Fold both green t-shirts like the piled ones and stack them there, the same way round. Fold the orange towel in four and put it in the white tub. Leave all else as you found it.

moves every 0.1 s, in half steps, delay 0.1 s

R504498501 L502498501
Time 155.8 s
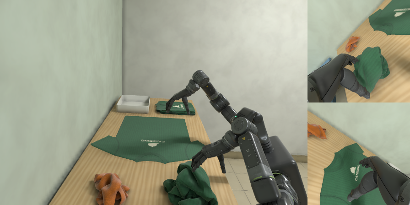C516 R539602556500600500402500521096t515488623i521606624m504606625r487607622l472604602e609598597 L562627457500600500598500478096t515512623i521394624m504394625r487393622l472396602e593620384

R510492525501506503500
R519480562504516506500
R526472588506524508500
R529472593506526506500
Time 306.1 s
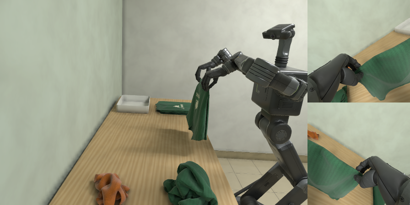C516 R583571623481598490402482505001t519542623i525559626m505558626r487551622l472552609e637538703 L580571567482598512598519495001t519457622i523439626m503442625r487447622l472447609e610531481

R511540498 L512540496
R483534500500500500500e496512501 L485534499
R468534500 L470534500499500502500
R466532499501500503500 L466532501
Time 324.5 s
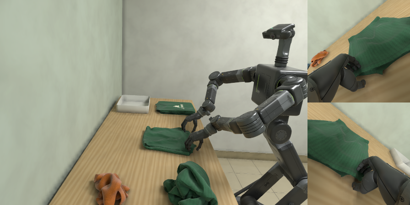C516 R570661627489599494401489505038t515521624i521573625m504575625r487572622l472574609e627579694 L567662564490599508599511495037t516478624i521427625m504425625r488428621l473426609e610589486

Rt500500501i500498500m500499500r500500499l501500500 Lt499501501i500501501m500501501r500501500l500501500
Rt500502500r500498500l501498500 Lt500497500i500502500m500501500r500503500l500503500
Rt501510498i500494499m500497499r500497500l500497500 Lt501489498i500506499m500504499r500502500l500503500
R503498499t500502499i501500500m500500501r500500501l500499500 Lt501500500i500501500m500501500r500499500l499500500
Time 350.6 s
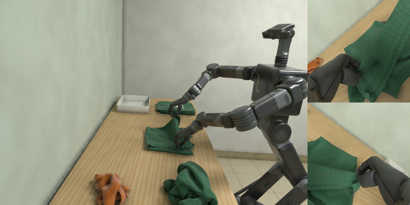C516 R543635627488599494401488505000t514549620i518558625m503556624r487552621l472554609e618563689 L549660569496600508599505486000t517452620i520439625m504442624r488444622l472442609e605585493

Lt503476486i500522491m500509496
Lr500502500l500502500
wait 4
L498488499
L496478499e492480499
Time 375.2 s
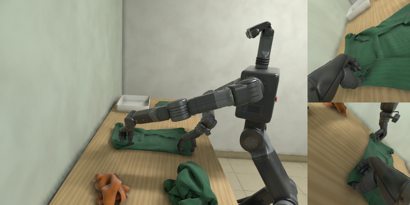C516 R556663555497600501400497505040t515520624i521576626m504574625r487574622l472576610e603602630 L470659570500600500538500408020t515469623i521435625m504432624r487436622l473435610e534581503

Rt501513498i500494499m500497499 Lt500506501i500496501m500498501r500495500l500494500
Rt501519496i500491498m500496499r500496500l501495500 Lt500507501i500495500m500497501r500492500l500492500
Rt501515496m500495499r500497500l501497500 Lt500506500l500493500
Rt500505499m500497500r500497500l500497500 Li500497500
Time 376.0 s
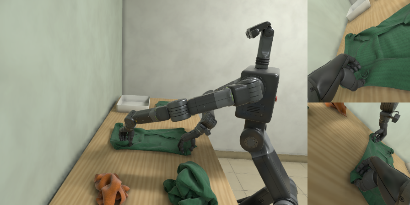C516 R556663555497600501400497505019t516534623i521567624m504568624r487565622l472567610e603602630 L470660570500600500538500408033t515477624i521429626m504429625r487429622l473427610e534581503

Rt499494502i500501501r500502500l500502500 Lt501485497i500507498m500504499
Rt499493501m500501501r500504500l500504499 Lt501481496i500509498m500505499r500505500l500505500
Rt500498500i500499500m500498500r500501500l500501499 Lt502483495i500509498m500505499
Rt500504500i500499500m500499500r500496500l500496500 Lt502482493i500511497m500507498r500503499l500503500
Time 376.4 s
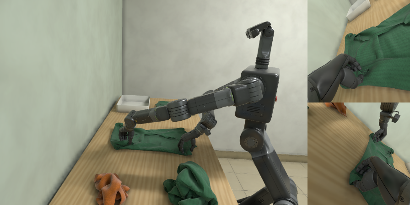C516 R556663555497600501400497505026t515527624i521568625m504568625r487568622l472569609e603601630 L470659570500600500538500408011t516462621i521437624m504434624r487435622l472433610e534581503

Rt501510498i500497499m500498499 Lt501490496i500507498r500504499l500504500
Rt501513497i500495499m500498499 Lt500498500i500503500m500503500r500504500
Rt501514496i500493498m500496499r500498500 Lt500498500m500502500r500504500l500503500
Rt502518493i500490497m500495498 Lt500496499i499505499m500503500l500503500
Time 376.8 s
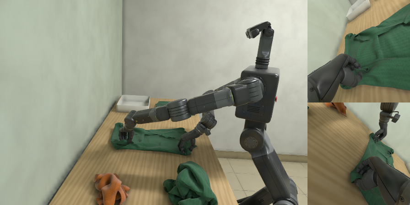C516 R556663555497600501400497505013t516537622i521565625m504566625r487564622l472565610e603601630 L470660570500600500538500408002t517456620i521441624m504438624r487438622l472437610e534581503

Rt502521491i499488496m500493498r500498500l500499500 Lt500492497i499507498m500504499r500504500
Rt503524487i499485495m500492497r500498500 Lt501486495i499510497m500506499l500502500
Rl500498500 Lt502482492i500512496m500507498
Rt504523487i500484494m500492497r500498500 Lt503477488i500516494m501508497r500502499l500502500
Rl500498500 Lt503476487i500518493m501509497r500503499l500503500
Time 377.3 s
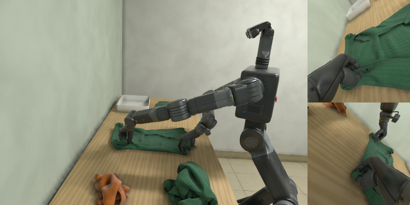C516 R556663555497600501400497505001t516545620i521561624m504562624r488561622l472563610e603601630 L470659570500600500538500408000t516456621i521441624m504440624r487442622l472440610e534581503

Rt504524487i499483494m501491498r500498500 Lt503475486m501510496
Rl500498500 Li498519492r500503500
Rm501491497r500498500 Lt503474486i498520492m500510496l500502500
Rt504525486i500481493m500490496r500498500l500498500 Lm500510496r500502500
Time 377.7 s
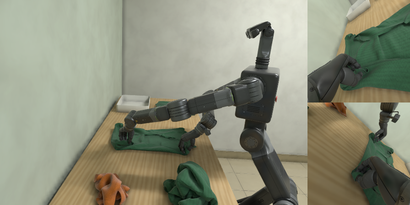C516 R556663555497600501400497505001t516545621i520561624m504561624r488559622l472561610e603601630 L470659570500600500538500408000t516455621i520440625m504441625r487444622l472443610e534581503

Lr501502500
Rt504526486 Lt502473484i497521491m501511495r501503500l500501500
Rt504526485r500499500l500499500 Lm501512495l500501500
Rt503527485
Ri497481492m501490496r500498500l500499500 Lr500502499
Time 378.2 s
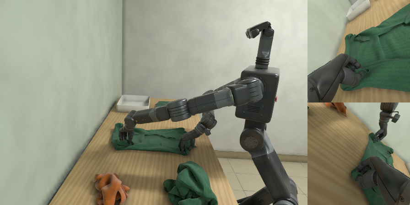C516 R556663555497600501400497505001t517545621i523561625m504561624r487558622l472559609e603601630 L470659570500600500538500408000t518456621i523441625m504441625r488445622l472444610e534581503

Lt502472484
Ri498480492 Ll500501500
Li496522491
R502500501
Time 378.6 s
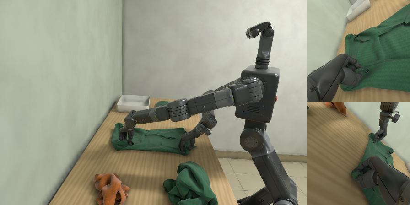C516 R556663555497600501400497505001t515546621i520561625m504561625r487557622l472558609e603601630 L470659570500600500538500408000t518456621i523441625m504442625r488446622l472445610e534581503

R501502503m500489496 L503496503
hold
L504496501t505472484r500502500
Rt504527484l500499500
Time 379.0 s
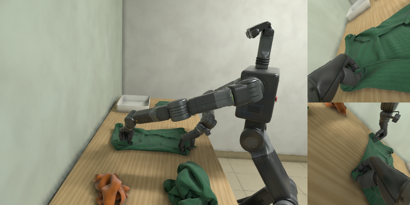C516 R556663555497600500400497505001t516545621i521561625m503561625r487557622l472558609e603602630 L470659570500600500538500408000t515455621i516441625m504442625r488446622l472446610e534581504

hold
hold
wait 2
R502484505 L504482499
R502468507 L507466498
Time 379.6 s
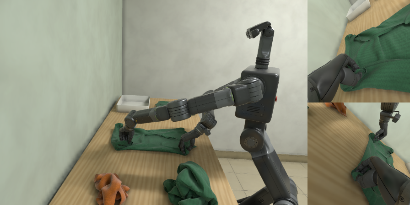C516 R556663555497600500400497505001t516545621i521561625m503561625r487557622l472557609e603602630 L470659570500600500538500407000t515455621i516441625m504442625r487447622l472446610e534581503

R502456505t504528484 L507456498
R504454508 L508454496
R507448522500498500500e493470527 L508450494504498501500
R508442537499496502500i499479492e498464542 L509446493506494502500e497462461
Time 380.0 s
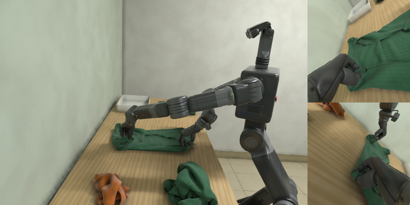C516 R556655557497600500400497505001t516546621i521561625m503561625r487556622l472557609e602599632 L471651570500600500538500408000t515455621i516441625m504442625r487448622l472446610e533576499

R510438544e504464548 L511444493508492503500
R512438544499496502500r500499499e507466547 L511442493508492503500
R511438542501496503500m501489495e508464545 L512444491508492503500
R510440544501496504500r500498500l500499500e511464546 L510444491508492503500
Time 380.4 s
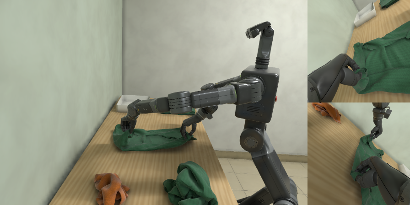C516 R558642565496600500400496502001t517545621i523561625m503561625r487556622l472557609e602591642 L473639568497600505543506410000t515455621i516441625m504442625r487448622l472446610e532569490

R510438544501496504500r500499500e513462547 L509442493507492505500
R512440544499496502500e516462546 L511444493507492505500
R510438544499496502500e518460545 L511444493507492505500
R510440544501496503500e521460543 L511444493508492503500
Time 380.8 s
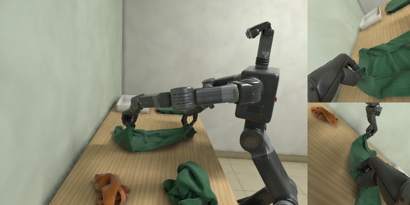C516 R560630575493600500400493499000t517545621i523561625m503561625r487555622l472557609e605584652 L474628566494599511548512413000t515455621i516441625m504442625r488448622l472446610e533562482

R513440543501496503500e522460541 L512444491506492502500
R512440544499496502500e527458543 L512444491505492504500
R511442553499494502500 L514446490505492504500
R512444562501494504500 L519446490503492503500
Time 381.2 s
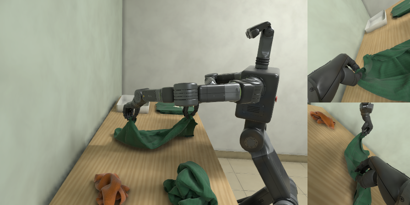C516 R561619582491600500400491496000t517545621i523561625m503561625r487555622l472556609e610575661 L476618565491599514552516416000t515455621i516441625m504442625r488448622l472446610e535556476

R514448564501494504500 L523448489504492501500
R514448564499494502500 L524446487504490501500
R514448564499494502500 L524446487501490503500
R514446564499492504500 L524446487501492503500
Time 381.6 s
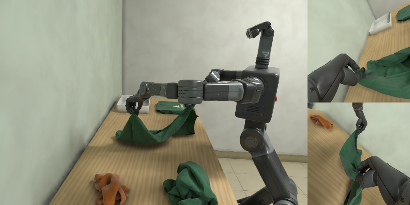C516 R564606597489599499401489491000t517545621i523561625m503561625r487555622l472556609e622568672 L480606562488598516558520421000t515455621i516441625m504442625r488448622l472446610e539551470

R513446566499492504500 L523446489501492503500
R513448566501494503500e575464535 L523446489502492501500e516480478
R512448563501494503500e575462528 L523448489504492501500e519480477
R511448565499494504500 L524448487503492503500
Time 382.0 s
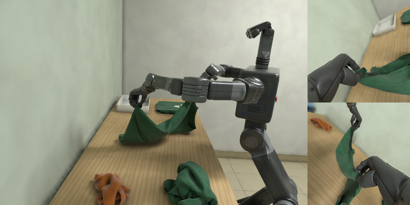C516 R566596611487599498402487486000t517545621i523561625m503561625r487555622l472556609e638561680 L484595560486598517562522425000t515455621i516441625m504442625r488448622l472446610e542548464

R512446563499494504500 L524448487501492503500
R513448566499494504500 L524446487501490503500
R513446566501492504500 L523446489502490501500
R513448566501494503500 L522446486502492501500
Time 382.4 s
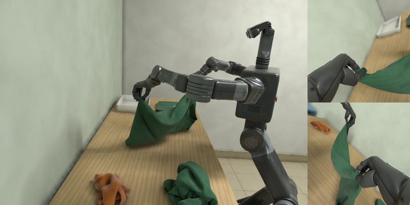C516 R568585624484599497403484482000t517545621i523561625m503561625r487555622l472556609e654555684 L488585557483597518567525430000t515455621i516441625m504442625r488448622l472446610e545545460

R510448569499494502500 L524446487502490501500
R504446573499494504500 L524446487501490503500
R503448577498496506500 L524446487500488500500
R503448577500496506500 L524446487498488499500
